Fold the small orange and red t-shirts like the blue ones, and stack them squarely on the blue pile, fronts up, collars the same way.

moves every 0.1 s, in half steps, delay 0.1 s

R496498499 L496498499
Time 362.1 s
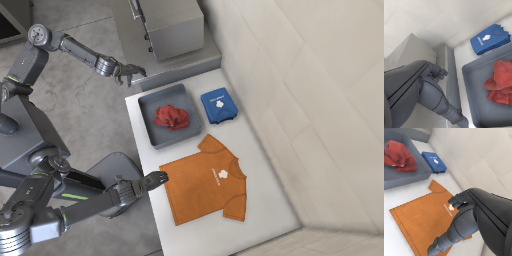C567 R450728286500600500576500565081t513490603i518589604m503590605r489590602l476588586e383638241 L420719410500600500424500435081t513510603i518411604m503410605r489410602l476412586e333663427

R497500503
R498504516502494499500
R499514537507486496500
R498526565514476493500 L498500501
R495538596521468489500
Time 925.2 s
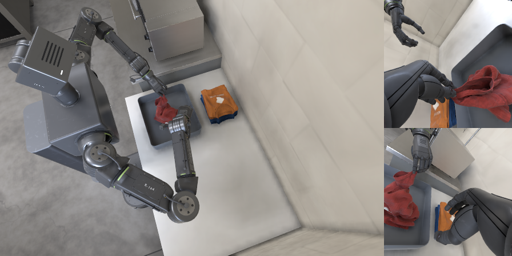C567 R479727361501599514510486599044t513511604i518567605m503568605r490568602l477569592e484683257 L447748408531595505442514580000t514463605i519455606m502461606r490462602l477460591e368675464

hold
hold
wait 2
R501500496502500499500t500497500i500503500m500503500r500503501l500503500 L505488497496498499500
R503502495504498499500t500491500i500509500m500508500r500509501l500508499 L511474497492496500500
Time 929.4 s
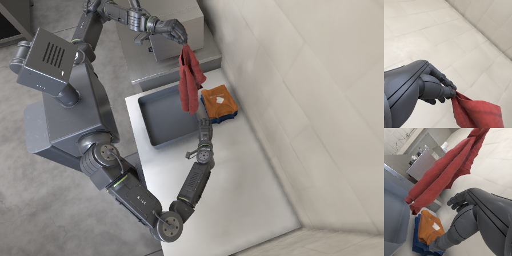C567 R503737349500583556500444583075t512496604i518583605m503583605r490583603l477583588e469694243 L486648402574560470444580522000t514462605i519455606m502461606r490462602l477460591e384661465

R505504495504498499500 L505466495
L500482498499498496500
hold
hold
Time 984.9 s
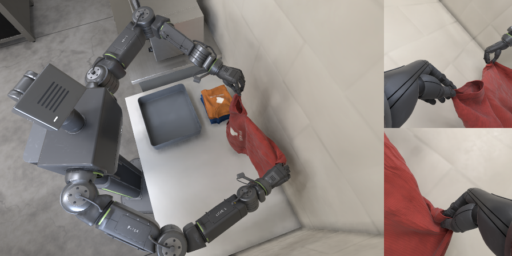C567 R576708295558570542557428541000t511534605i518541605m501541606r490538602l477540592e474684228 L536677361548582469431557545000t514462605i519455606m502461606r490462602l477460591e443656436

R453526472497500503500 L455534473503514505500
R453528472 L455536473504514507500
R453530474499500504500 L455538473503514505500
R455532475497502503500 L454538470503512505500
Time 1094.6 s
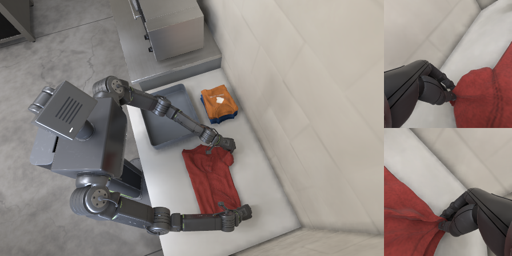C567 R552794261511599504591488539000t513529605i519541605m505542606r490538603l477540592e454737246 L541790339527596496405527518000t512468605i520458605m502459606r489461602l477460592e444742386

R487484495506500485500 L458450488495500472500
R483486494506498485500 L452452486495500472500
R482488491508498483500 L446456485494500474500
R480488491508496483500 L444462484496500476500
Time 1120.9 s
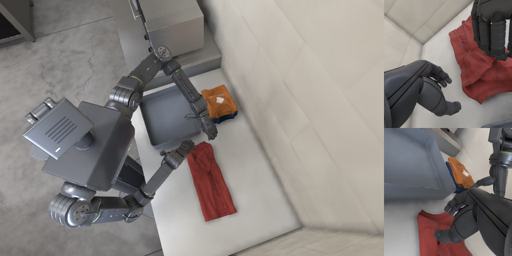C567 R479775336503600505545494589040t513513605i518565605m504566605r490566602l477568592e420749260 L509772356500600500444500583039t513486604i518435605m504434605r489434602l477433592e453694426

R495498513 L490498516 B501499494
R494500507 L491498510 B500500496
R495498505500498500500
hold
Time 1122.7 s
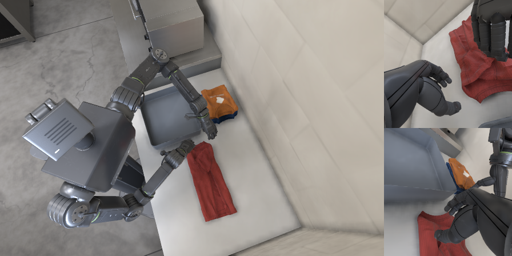C567 R479775337503600506544493590040t513513605i518565605m504566605r490566602l477568592e420749260 L508772357500600500444500583039t513486604i518435605m504434605r489434602l477433592e445704425

Le426626449
Le430628431
Le444608433
hold
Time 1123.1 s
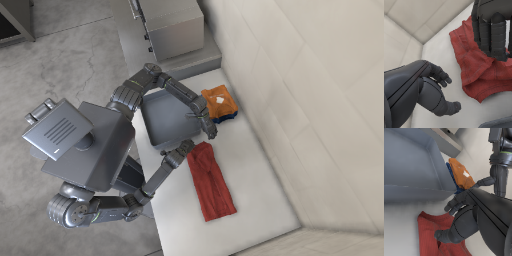C567 R479775337503600506544493590040t513513605i518565605m504566605r490566602l477568592e420749260 L508772357500600500444500583039t513486604i518435605m504434605r489434602l477433592e434724416

hold
hold
hold
hold
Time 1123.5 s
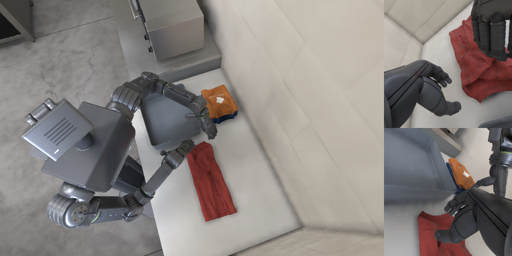C567 R479775337503600506544493590040t513513605i518565605m504566605r490566602l477568592e420749260 L508772357500600500444499583039t513486604i518435605m504434605r489434602l477433592e432728413

R495504505t500501500r500498500l500498500 L499508494500498500500t500499500r500502500l500502500
R491512510498500501500t500507499i500497500m500498500e511496498 L503518486500494500500t500493500i500504500m500502500
R487526519496498501500t500502500i500498500e519492497 L508536477500488500500t500498500i500502500
R486538523493498502500t500506499i500497500l500499500e528490495 L509548471500482500500t500494500i500504500m500502500
R486548523493498502500t500498500i500499500e531488493 L511560472500478498500t500502500i500499500
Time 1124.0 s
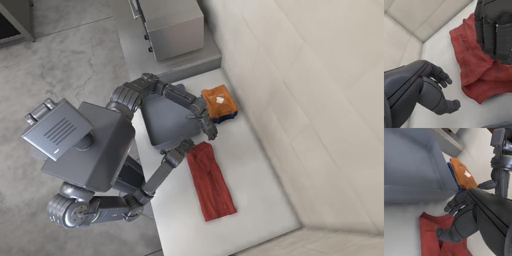C567 R478776338503600505544494590034t513517604i518563605m504564605r490564602l477566592e421749260 L509774356500600500442499581034t513482604i518437605m504436605r490436602l477434592e433729411

R487554519493498504500e532488494 L508564475500478498500i500499500
R488558514i500501500e531486491 L504568483500482498500
R492560506495498503500e530486489 L500568490498486500500
R496554501e523488489 L499562496
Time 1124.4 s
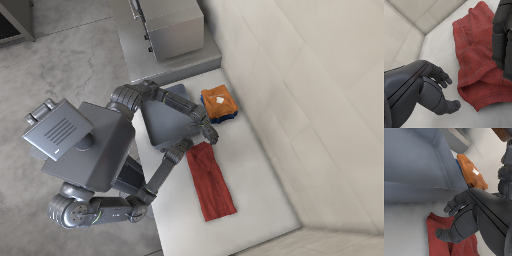C567 R476786342500600501542499591035t513516604i518563605m504564605r490564602l477565592e426746259 L511785352500600500432500573035t513484604i518437605m504437605r490436602l477435592e431737403

R498544500e516492492 L499550498
R498528500e510496494 L499530498
hold
hold
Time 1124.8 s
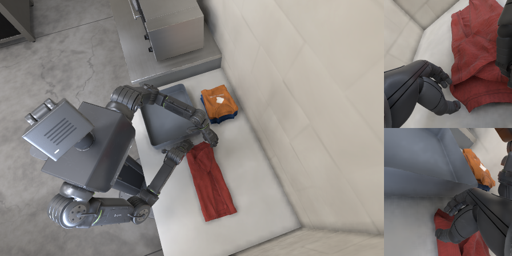C567 R476792342500600500542500591036t513515604i518563605m504564605r490564602l477565592e428745258 L511793352499600499430500572035t513484604i518437605m504437605r490436602l477435592e430738401

R499500498 L496500499
hold
hold
R498502500500498500500 L498502500
R498506500500494500500e511494497 L499504498
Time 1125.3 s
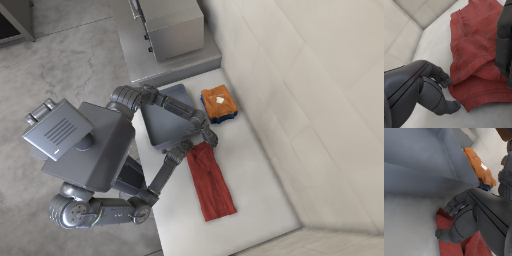C567 R476793342500600500542500591036t513515604i518563605m504564605r490564602l477565592e429745257 L511793352500600499430500572035t513484604i518437605m504437605r490436602l477435592e430739401

R498512501500490500500e518490494 L497510495
R498516500500488500500e522486493 L495514495
R498520500500486500500e519488497 L496516493
R500520500502486499500e516490500 L495516495
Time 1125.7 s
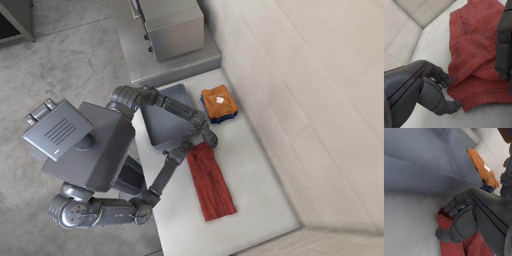C567 R476795342500600500538500593036t513515604i518563605m504564605r490564602l477565592e431744257 L511795351500600499430500572035t513484604i518437605m504437605r490436602l477435592e430739401

R498518500500488500500 L497514495
R498514500500490500500 L497512495
hold
L495506497
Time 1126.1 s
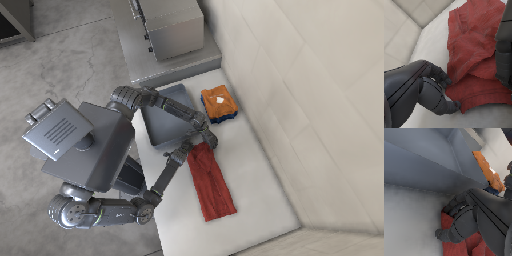C567 R476798342500600500532500595036t513515604i518563605m504564605r490564602l477565592e433743257 L511797351500600499430501572035t513484604i517438605m504437605r490436602l477435592e430740400

L494506499502500500500
Rm499500500
hold
R498502500500500500500 Li501498501
Lm499500501
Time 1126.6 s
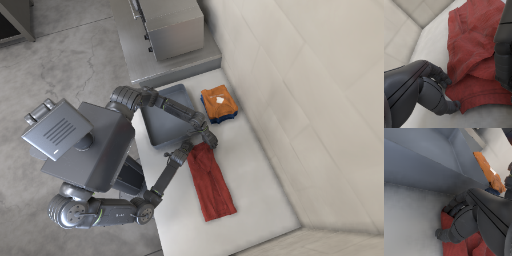C567 R476798342500600500531500595035t513515604i517563605m503563605r490564602l477565592e433743257 L511797351501600499430501571035t513484604i517438605m503437605r490436602l477435592e430740399

Rt500502500i500498500m500498500r500497500l500497500 Lt500498500i501501500m500502500r500503500l500503500
Rt500505500i500496500m500496500r500495500l500495500 Lt500496500i500505500m500505500r500505500l500505500
Rl500495500 Lm500505500r500505500l500505500
Rt500504500i500496500m500496500r500495500l500495500 L496506499t500496500m500505500r500505500l500505500
Rt500503500i500496500m500496500r500495500l500495500 Lt500496500i500504500m500505500r500505500l500505500
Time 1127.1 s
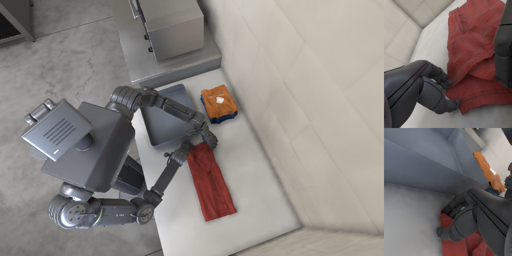C567 R476798342500600500531500595028t513519604i517560605m503560605r490559602l477560592e433743257 L511797350501600499430501571028t513481604i517441605m503441605r490441602l477440592e430740399

Rt500503500i500496500m500496500r500495500l500495500 Li500504500m500505500r500505500l500505500
Rt500503500i500496500m500496500r500495500l500495500 Lt500496500i500504500m500505500r500505500l500505500
Rt500504500i500496500m500496500r500495500l500495500 Lt500496500i500504500m500505500r500505500l500505500
Rt500504500i500496500m500496500r500495500l500495500 Lt500496500i500504500m500505500r500505500l500505500
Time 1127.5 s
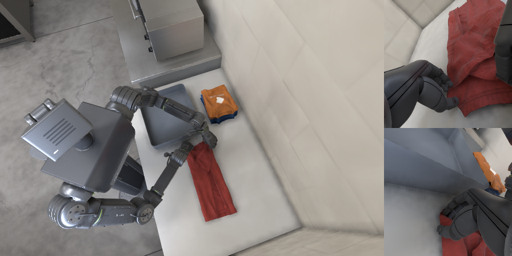C567 R476798342500600500531500595018t513523604i517554605m503554605r490552602l477553592e433743257 L511797350501600499430501572017t513476604i517446605m503447605r490448602l477447592e430740399

Rt500504500i500496500m500496500r500495500l500495500 Lt500496500m500505500r500505500l500505500
Rt500504500i500496500m500496500r500495500l500495500 Lt500496500i501503501m500505500r500505500l500505500
Rt500504500i500496500m500496500r500495500l500495500 Lt500496500i501503501m500505500r500505500l500505500
Rt499504500i500496500m500496500r500495500l500495500 Lt500496500i500503501m500505500r500505500l500505500
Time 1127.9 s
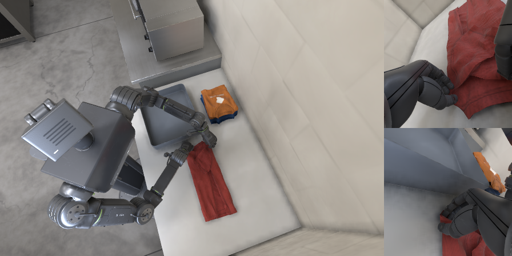C567 R476798342500600500531500595010t513527604i517550605m503550605r490547602l477548592e433743257 L511797350501600500430501572009t513472604i518450605m503452605r489454602l476452592e430740399

Rt499505500i500496500m500496500r500495500l500495500 Lt500496500i500504500m500505500r500505500l501505500
Rt500505500i500496501m500496501r500495500l500494500 Lt500496500i500505500m500505500r500505500l501506500
Rt500505500i500496501m500496501r500495500 Lt500495500i500505500m500505500r500505500
R499502498t500507499i500494499m500495500 Lt500495500i500504500m500505500
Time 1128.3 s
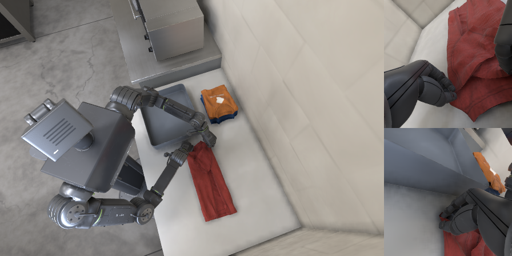C567 R476798343500600500531500595003t512530605i517546606m503546605r490541603l476541592e433743257 L511797350500600500430501572000t513467604i518456605m503458605r489460603l477459592e430740399

Rt500508500i501493498m500494500 Lt500495500i500504499
Rt501504499m500494500 Lt500494500i500504499
Rt501512497i500494498m501497499 Lt500493499i500501500m500501499
Rt502522492i498490496m501495497 Lt501488495i499505498m500504498
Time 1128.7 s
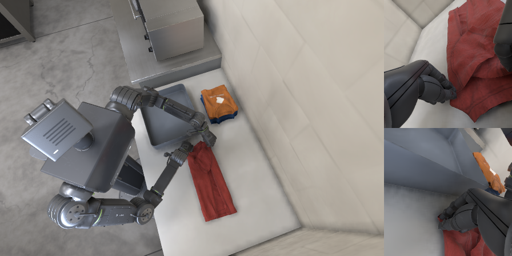C567 R476797343500600500531500595000t512529607i519543606m503541606r490538602l476540592e433743257 L511797350500600500430500572000t513466606i518459605m503461606r489462602l477460592e430740399

Rt503530488i497486494m501493496 Lt502478491i499511495m501506497
Rt503531487 Lt503472488i498514493m501508496
Ri497485493
Rt503531487m501492496 Lt503476489i496510495
